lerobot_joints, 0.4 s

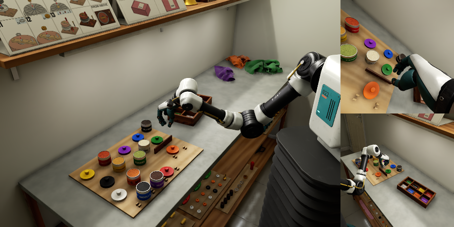R joints 28 16 95 -8 -92 36, 537 -393 126, 0 0 -100, 74 -67 0, 16, tips 15 31 124, 24 63 125, 6 63 125, -10 41 66, -21 39 59. Torso joints 350. Base. Camera 631 676 792, -9 -86 -50, -99 11 -1
{"j1.pos": 28.1, "j2.pos": 16.3, "j3.pos": 95.5, "j4.pos": -7.8, "j5.pos": -92.5, "j6.pos": 36.1, "grip.pos": 17, "thumb_x.pos": 14.9, "thumb_y.pos": 31.4, "thumb_z.pos": 124.0, "index_x.pos": 23.5, "index_y.pos": 62.6, "index_z.pos": 125.3, "middle_x.pos": 6.4, "middle_y.pos": 62.7, "middle_z.pos": 125.4, "ring_x.pos": -9.7, "ring_y.pos": 40.5, "ring_z.pos": 65.8, "little_x.pos": -21.1, "little_y.pos": 39.4, "little_z.pos": 59.4, "t1.pos": 349.6, "forward.pos": 0.0, "left.pos": 0.0, "turn_left.pos": 0.0}

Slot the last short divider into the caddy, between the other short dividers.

{"j1.pos": 25.5, "j2.pos": 16.2, "j3.pos": 92.8, "j4.pos": -7.9, "j5.pos": -87.4, "j6.pos": 37.5, "grip.pos": 17, "thumb_x.pos": 14.9, "thumb_y.pos": 31.5, "thumb_z.pos": 124.0, "index_x.pos": 23.6, "index_y.pos": 62.8, "index_z.pos": 125.4, "middle_x.pos": 6.4, "middle_y.pos": 63.5, "middle_z.pos": 125.5, "ring_x.pos": -9.8, "ring_y.pos": 40.5, "ring_z.pos": 65.7, "little_x.pos": -20.8, "little_y.pos": 39.4, "little_z.pos": 59.5, "t1.pos": 349.6, "forward.pos": 0.1, "left.pos": 0.0, "turn_left.pos": 0.0}
